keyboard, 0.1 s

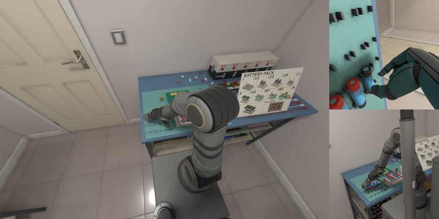R -93 607 412, 1 74 68, -97 17 -17, 13, tips 13 21 105, 13 57 106, 5 37 62. Base. Camera 651, 0 80 61, 100 0 0

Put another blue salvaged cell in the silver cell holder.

-
